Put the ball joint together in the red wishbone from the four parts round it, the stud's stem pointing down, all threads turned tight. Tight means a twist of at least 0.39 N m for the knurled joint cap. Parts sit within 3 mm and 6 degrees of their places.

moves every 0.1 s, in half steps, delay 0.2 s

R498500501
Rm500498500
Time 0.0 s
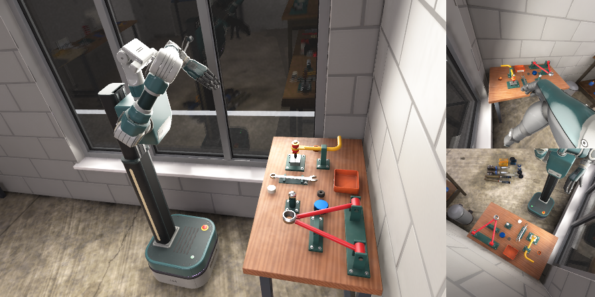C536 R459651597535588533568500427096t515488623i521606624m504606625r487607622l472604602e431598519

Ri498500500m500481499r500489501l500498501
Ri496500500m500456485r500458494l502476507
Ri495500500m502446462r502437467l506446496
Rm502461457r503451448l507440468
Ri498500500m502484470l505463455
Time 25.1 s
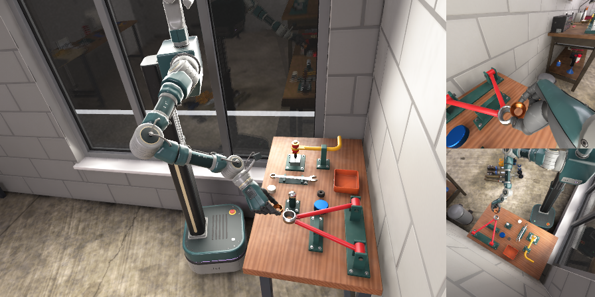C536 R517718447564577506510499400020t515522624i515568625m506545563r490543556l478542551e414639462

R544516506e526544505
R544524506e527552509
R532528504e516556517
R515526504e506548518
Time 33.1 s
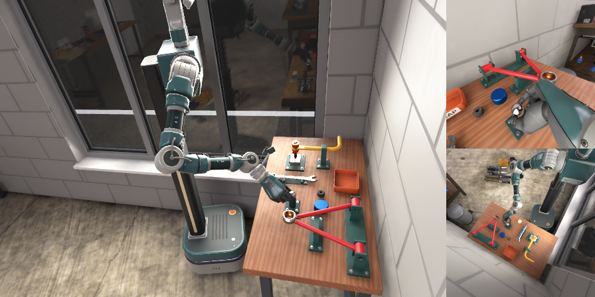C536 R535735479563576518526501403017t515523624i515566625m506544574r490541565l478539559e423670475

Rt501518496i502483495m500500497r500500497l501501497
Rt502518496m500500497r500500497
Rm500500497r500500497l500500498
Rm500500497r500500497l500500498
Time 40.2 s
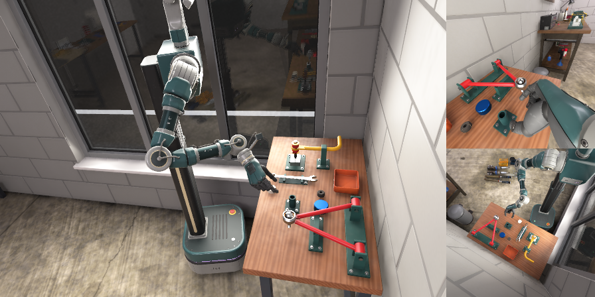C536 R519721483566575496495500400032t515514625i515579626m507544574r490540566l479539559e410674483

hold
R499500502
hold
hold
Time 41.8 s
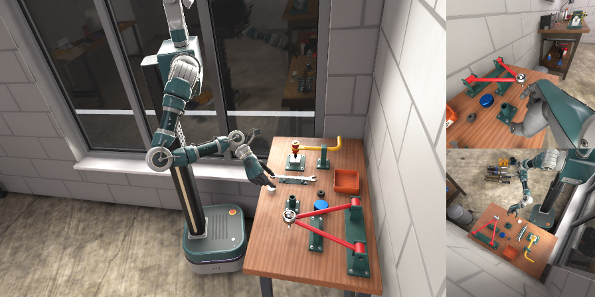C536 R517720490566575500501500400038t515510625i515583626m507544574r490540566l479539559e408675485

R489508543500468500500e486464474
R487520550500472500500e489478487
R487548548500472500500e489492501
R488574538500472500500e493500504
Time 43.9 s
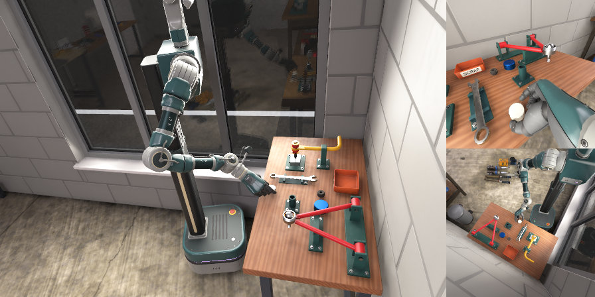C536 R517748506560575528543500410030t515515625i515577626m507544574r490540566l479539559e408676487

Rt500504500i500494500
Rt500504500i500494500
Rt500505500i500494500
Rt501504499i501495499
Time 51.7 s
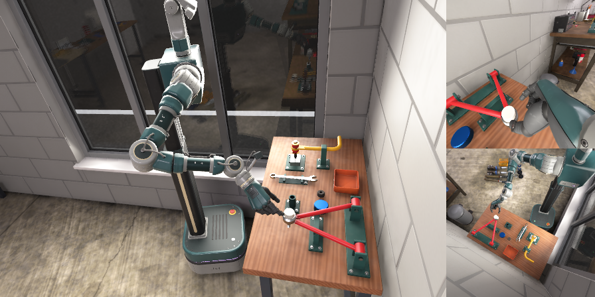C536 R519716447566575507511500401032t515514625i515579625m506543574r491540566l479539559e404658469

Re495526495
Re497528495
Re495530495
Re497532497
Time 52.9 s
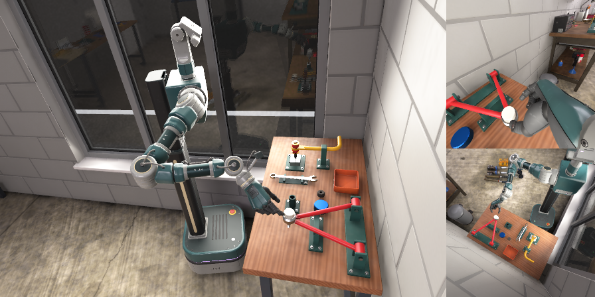C536 R519716447565575507511500401032t515514625i515579625m506543574r491540566l479539559e402675467

R499502502e500514500
Re502510501
hold
hold
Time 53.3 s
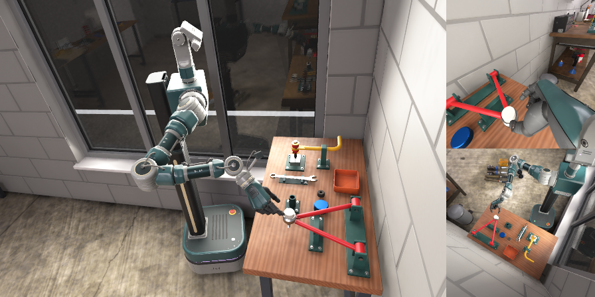C536 R519716447565575507511500401032t515514625i515579625m506543574r491540566l479539559e401679467

hold
Rt500499500i501502500m500500501
Rt500494501i502508501m500501512
Rt500484501i505514501m499514535
Rt500478499i506521499m499537546
Rt500481497i506518498m501557535
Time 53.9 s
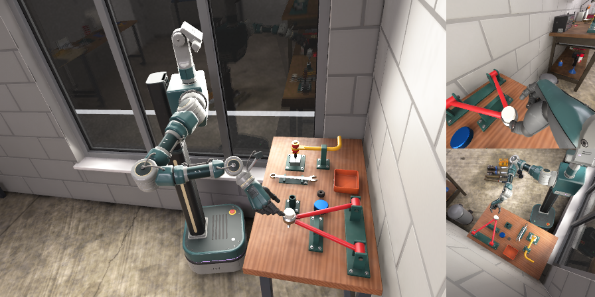C536 R519716447565575507511500401039t515510625i516585626m506543583r491540566l479539559e401679467

Ri504511498m501546515
Rm501527502
hold
hold
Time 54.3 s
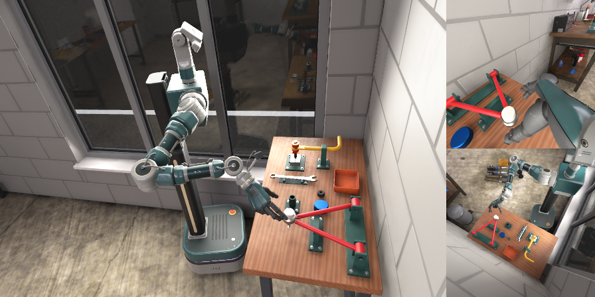C536 R519716447565575507511500401096t515489623i523605624m506596626r491540566l479539559e401679467

hold
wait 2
R507496506t500510502i500496501m500496500e504508499
R514492510499498502500t500511502i500491501m500491500e511512497
R523492514495486505500t500509501i500488501m500489500e516516496
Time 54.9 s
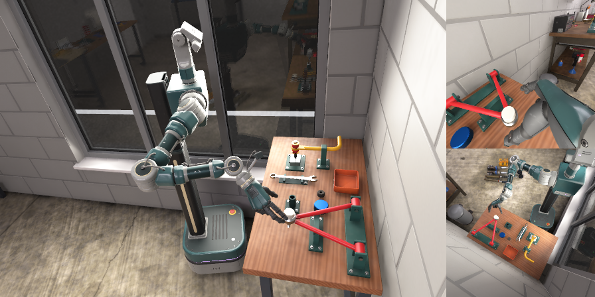C536 R519716447565575507511500401096t515490623i523605625m506605626r491540566l479539559e402680467

R529496516490474508500t500505500i501495500m500490500e518512494
R534498519485466508500t500504500i501496500m500496500e519508493
R534498519485464508500i500499500e519506493
R534498519485464510500t500509501i500495501m500497500r499501499l500500499e521506491
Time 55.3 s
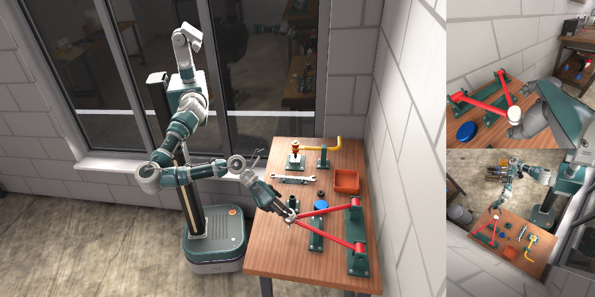C536 R523715450562578511522496403079t515500624i524595626m506593626r491540566l479539559e404682467

R533498517485464510500t500502500i499500500m500499500r499501501l500501500e525504490
R535498518485464510500t500506500i500498500m500497500r500501500l500500499e528502489
R534498519487464509500t500496499i500501499m500500499r500500501l500500501e528498489
R534498519487464509500m500501500e530496487
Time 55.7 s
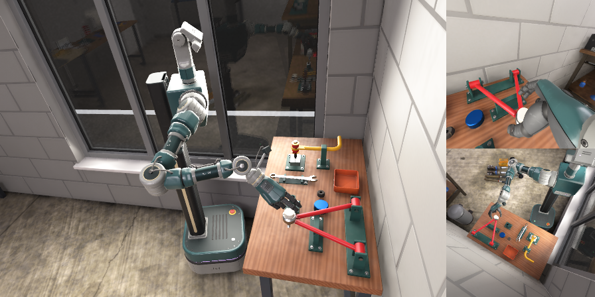C536 R530715453552584517546489412071t515505625i523592626m506591626r490540566l479539559e409683465

R532498519485464508500e532496488
R532498519485464510500t500498500e535494487
R534498521485464510500e539490486
R536498522485464510500e543486485
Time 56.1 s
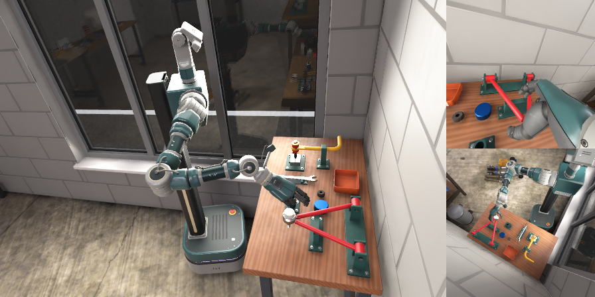C536 R537715457542588520567484428075t515502624i524592625m506592626r490540566l479539560e415682462

R537498522485464508500e545484485
R543500526485464508500e552474483
R548504529485464508500e561458481
R550508530485464510500
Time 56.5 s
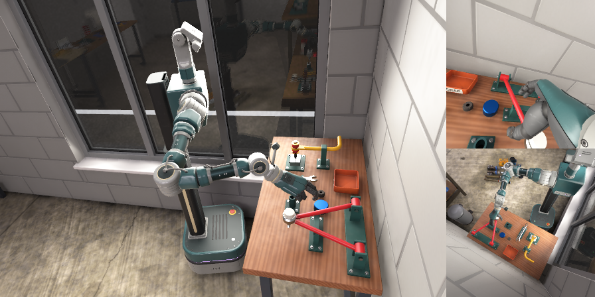C536 R545716462529594520586483451075t515502624i524592625m506592626r490540566l479539560e426678458

R550512530487464511500
R548518529487464511500
R544524528485466508500
R538532527485466508500
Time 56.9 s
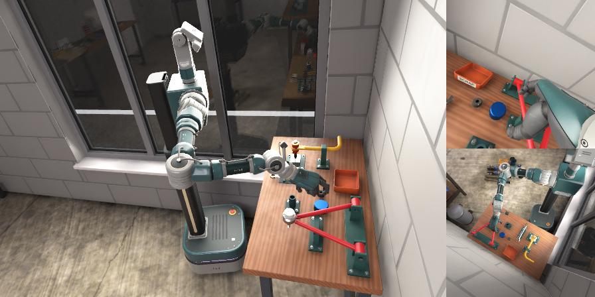C536 R555718467517597516596487476075t515502624i524592625m506592626r490540566l479539560e441665455

R533538523485464508500
R528544520485464510500
R523548516485464510500e579452521
R515552514485464508500e575472522
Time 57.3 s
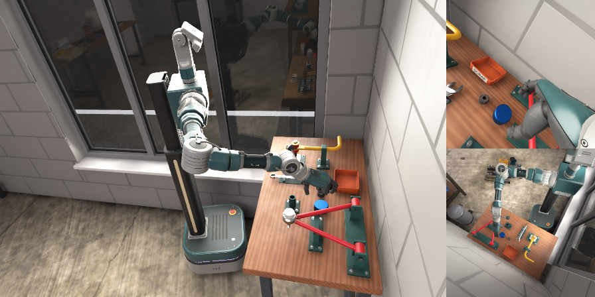C536 R562726471508599509600492501075t515502624i524592625m506592626r490540566l479539560e457652457

R510550509488466507500e563488521
R502546507490474506500e548504515
R500532506493484504500e532506511
R497518505e515502506
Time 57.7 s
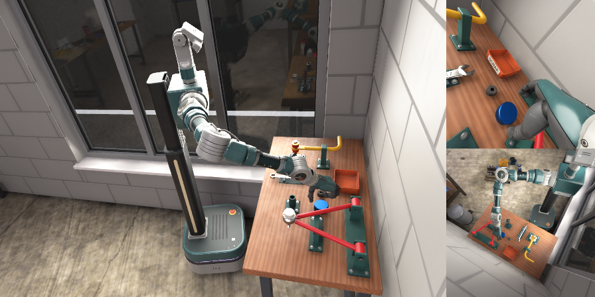C536 R565735472501600502597498522075t515502624i524592625m506592626r490540566l479539560e468648460

Re507498504
R497498503
hold
R497500503e504502501
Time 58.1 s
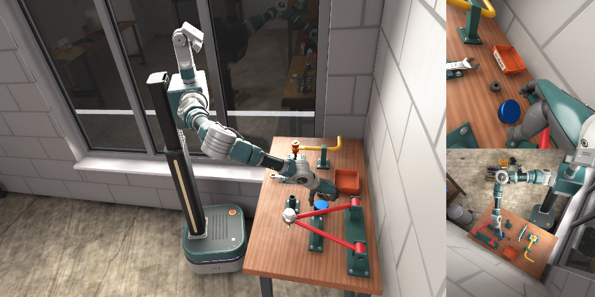C536 R565739473500600500596500527075t515502624i524592625m506592626r490540566l479539560e472647462

Re502502501
hold
hold
hold
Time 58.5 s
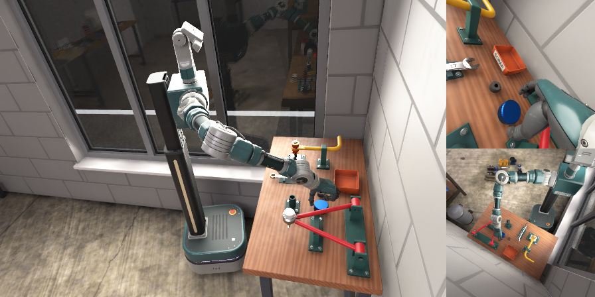C536 R565739473500600500596500527075t515502624i524592625m506592626r490540566l479539560e473647462

hold
R495496503
hold
R495496503
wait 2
R498508506
R498518508t500504500i500496500m500498500
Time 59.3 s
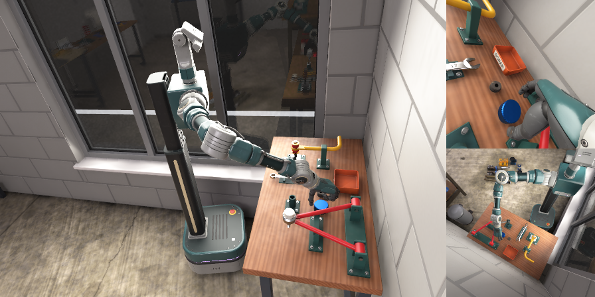C536 R565739473500600500596500527075t515502624i524592625m506592626r490540566l479539560e472647462

R498528508i500497501
R498528506t500515500i500492500m500493499r500500498l500500498e517516505
R498528506t500504500i500495500m500496500r501500500l501500500e521508508
R499522504t500504500i500491500m500492500r500500501e524500511
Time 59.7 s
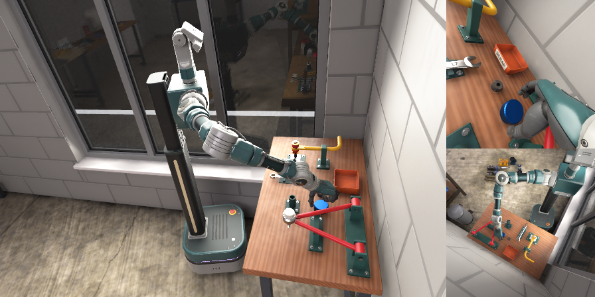C536 R565742473500600500596500527071t515504624i524589625m506591626r490540566l479539560e474648463

R497512503t500498500i500495500m500495500r500500501l500500501e516496509
Rt500499500i500495500m500495500
Ri500497500m500495500
Rt501512499i500494499m500495499r500500499l500500499
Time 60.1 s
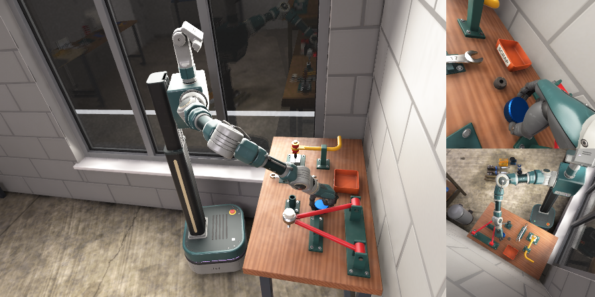C536 R565747474500600500596500527056t515510624i524580625m506582625r490540566l479539560e478647465

Rt502529495i499487498m500489497r500500497l501500497
Rt503542489i498480496m500483495
Rt502535492i498482497m500484496r500500497l501500497
Rt502532493i498481497r500500497
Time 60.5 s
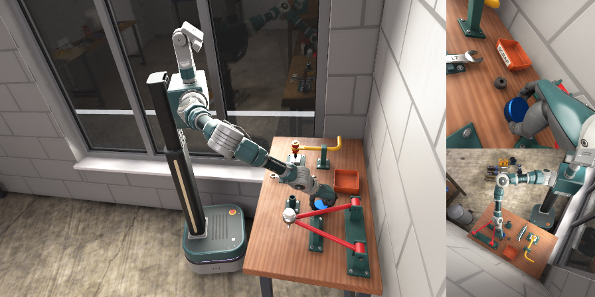C536 R565747474500600500596500527050t515513624i524578625m506579625r490540564l479539558e478647465

Rt502526495i499485498m500487497r500500497l501500498
Rt502521497i499489498m500491498r500500497l500500498
Rt501515498i499492499m500493499r500500497l500500498
R498492501t501510499i499494499m500496499l500500498
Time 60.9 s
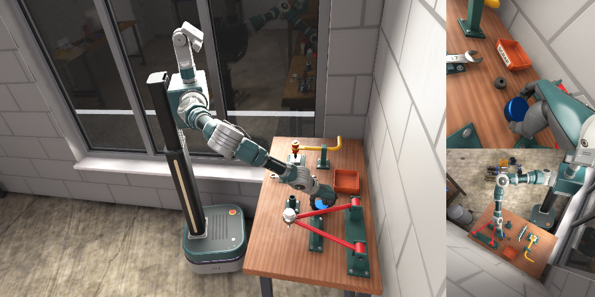C536 R565747474500600500596500527050t515513624i524578626m506578625r490540561l479539555e478647465

R498482501t501508499i499495499m500497499r500501498l500501498
R497468503500492500500i499494499m500496499
R497454503500480500500t501513499i499492499m500494499l500501499
R498444501500468500500t501519498i499490499m500491499r499501499l500501499
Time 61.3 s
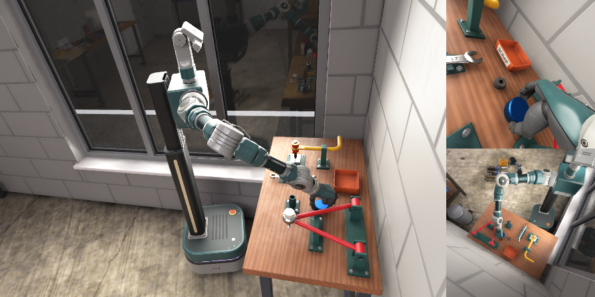C536 R565745473500600500596500527051t515512624i524578625m506579625r491540558l479540552e477646464

R496440501500462500500t501521497i499489498m500491498
R492442500502460501500r499501499l500501499
R492442500502460501500t501519498i498490499m500492498r500501499
R490442497500460500500t501518498
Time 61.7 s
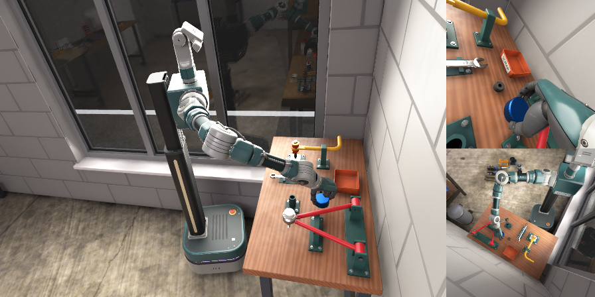C536 R565736473500600499590500544050t515512624i524578625m506578625r490541557l478541552e473648462

R488440497500460500500t501517498i499491499m500493498r500501499
R485442494500460500500
R481444493502460501500t501516499
R477448492500460500500
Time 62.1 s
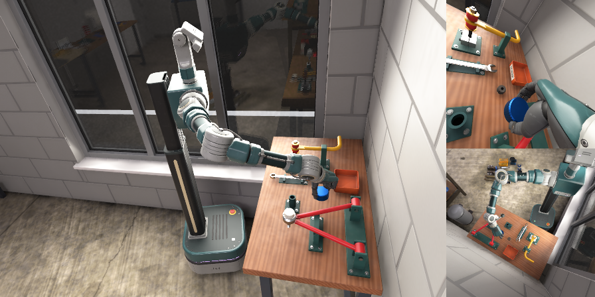C536 R563725472500600500574500567050t515512624i524578626m506578625r490542556l478542551e471648461

R472450488500460500500i499492499m500494499
R465456484499460502500t501516498
R460464479501460502500
R458474478499460502500
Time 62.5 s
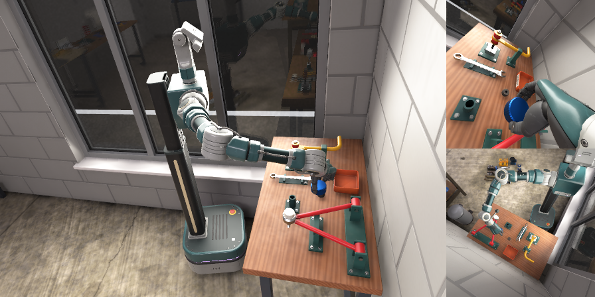C536 R559715470501600500553500585051t515512625i524577625m506578625r490543556l478542551e471647461

R458484478500462500500
R463492482500462500500
R471496486499460502500
R477498492499460502500
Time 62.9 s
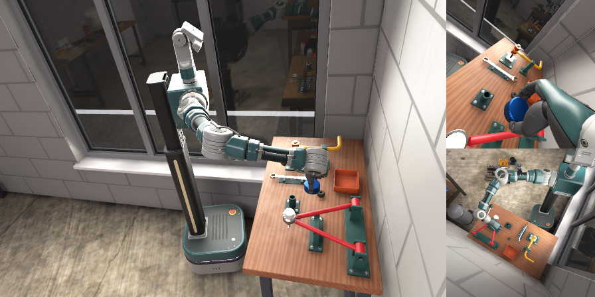C536 R550709465501600500524500597051t515512625i524578626m506578625r490543556l478542551e471647462

R479498494499460502500
R477500492500460500500e531490517
R477498492500460500500e537490516
R480498490500460500500
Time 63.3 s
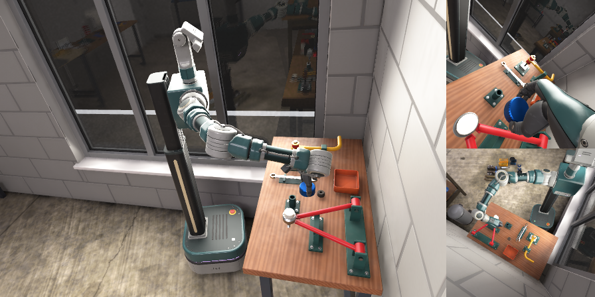C536 R546709462500600500497500600051t515512625i524578626m506578625r490543556l478542551e476646464

R479500492499460502500
R477500492499460502500
R477500492500460500500e525492515
R477500492500460500500
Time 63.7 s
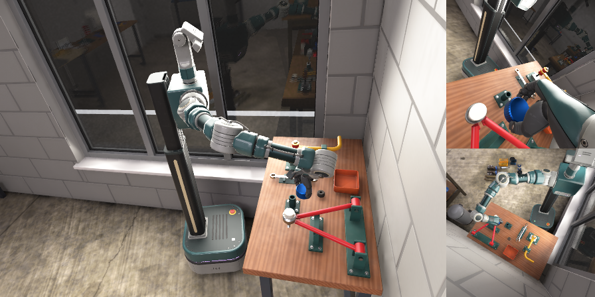C536 R543710460500600500472500596051t515512625i524578626m506578625r490543556l478542551e480645466

R479500492500460500500
R479502492500460500500
R480504490500460500500
R479506492499466502500
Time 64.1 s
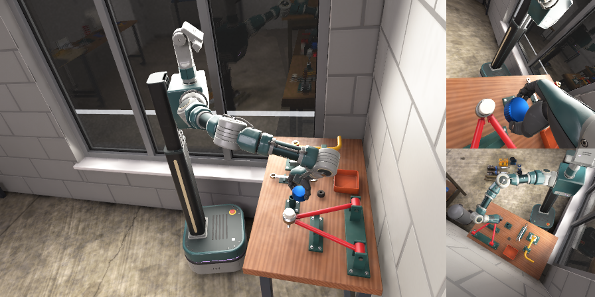C536 R539710458500600500447500585051t515512625i524578626m506578625r490543556l478542551e483643468

R479510492499476502500e507498506
R483510495500486500500e505496503
Re507496504
hold
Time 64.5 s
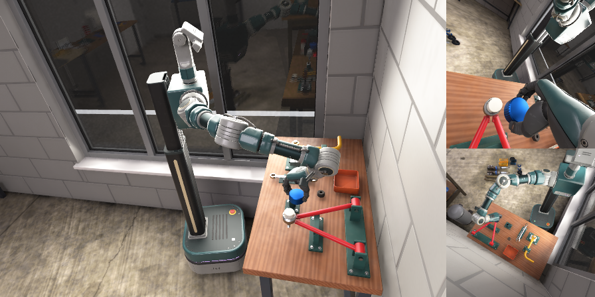C536 R536712456500600500429499570051t515512625i524578626m506578625r490543556l478542551e484643468

R497500503
hold
hold
hold
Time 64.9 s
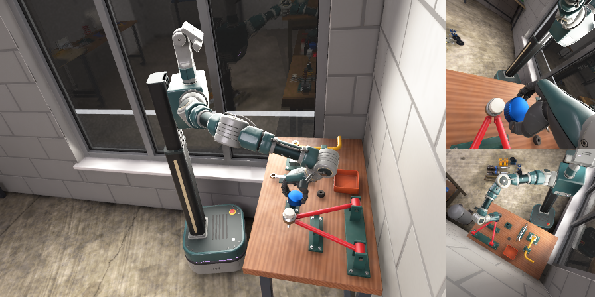C536 R535713456500600501427500568051t515512625i524578626m506578625r490543556l478542551e484642469

R492500498
R484502491
R472510480
R466518474
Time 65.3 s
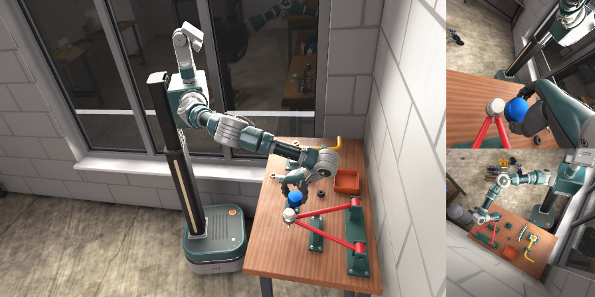C536 R534713455500600501427500568051t515512625i524578626m506578625r490543556l478542551e483642469

R467530475
R474536481
R484534490
R490528497498500499500
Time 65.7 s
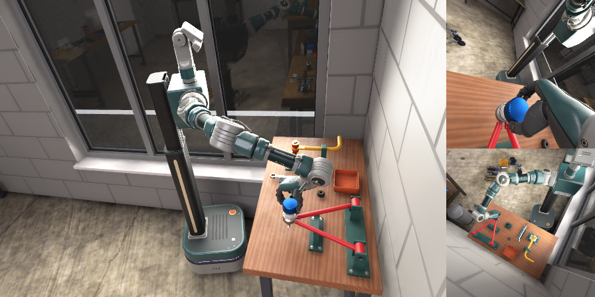C536 R529718450500600501427500568051t515512625i524578626m506578625r490543556l478542551e480644466

R495522503e515506506
R497516503e516502509
hold
hold
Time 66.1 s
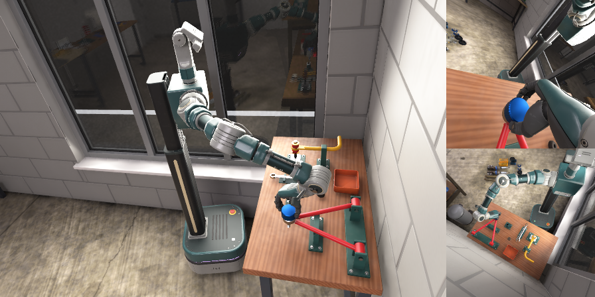C536 R528724449500600500427500568050t515512625i524577625m506578625r490543556l478542551e481646466

R498502501500522500500
R497502503500550500500
R496504501498580499500
R496502501498600499500
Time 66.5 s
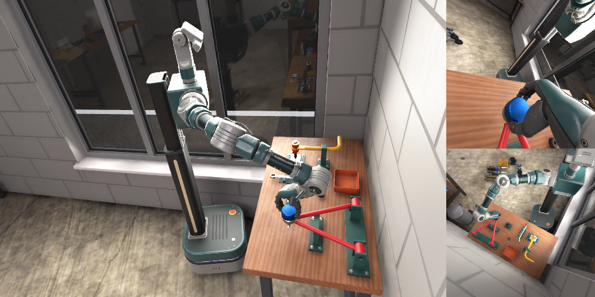C536 R528724449500600500438500578050t514512624i524577625m506578625r490543556l478542551e479647465

R496502501498612499500
R496502501499616498500
R494504500499614498500t504514499i498491499m501492499
R495504503501612498500
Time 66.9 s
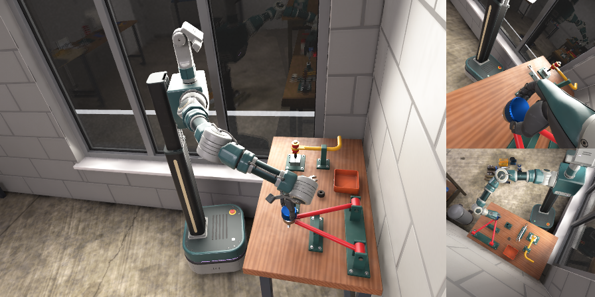C536 R528724449499600499504501600050t513513624i525578625m506579625r490543556l478542551e462650458

R497506503500612500500e367640493
R499506504498614499500
R496504501498614499500
R496504501498612499500e417564523
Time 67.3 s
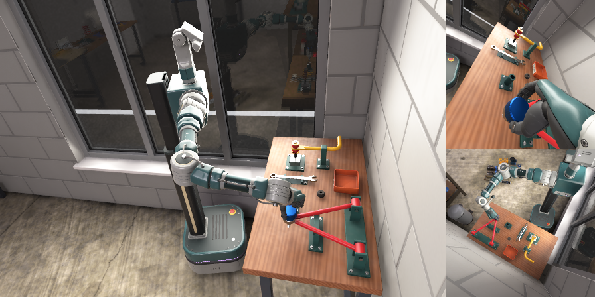C536 R528724449499600500565500576050t514513625i524578625m506579625r490543556l478542551e442666455

R496504501498608499500e436544522
R496504501498604499500e456538519
R494504500498600499500
R493504502498600499500
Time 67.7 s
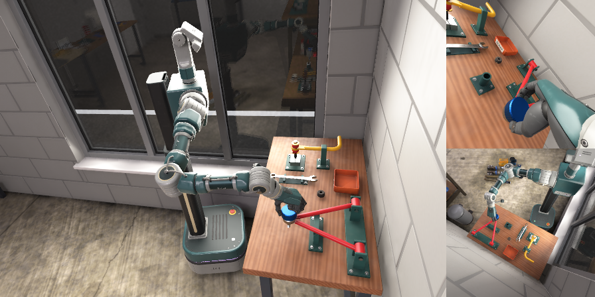C536 R528724449500600500600500504050t515513625i524578626m506579626r490543556l478542551e423683460

R493504502500602500500
R495504503500606500500
R495504503499608502500e553462479
R495504503499612502500
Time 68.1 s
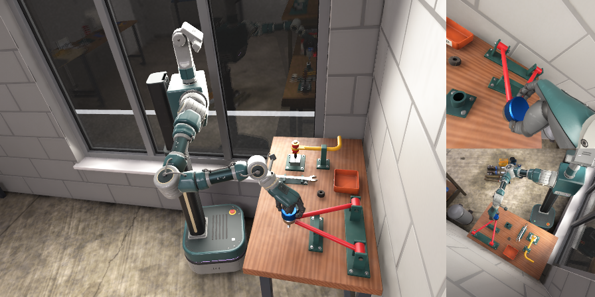C536 R528724449501600500580500440050t516514625i524579626m506580626r490543556l478542551e424684460

R495504505499614502500t502513498i497489498m500491498
R493504502499614502500
R493504502499610502500e631330498
R492502500498598501500t501515498i498487499m501490498e621350518
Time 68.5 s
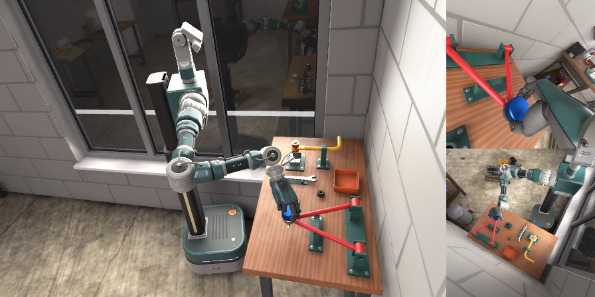C536 R528725449501600500517500401050t516514624i524579625m506580626r490543556l478542551e442666455

R495502505499578502500t500513498i499491499m500493498
R493502502500552500500t500504500i500497500m500498500
R495502503502530501500t499500500i500501500m500501500
Rt499499500i499502500m500502500
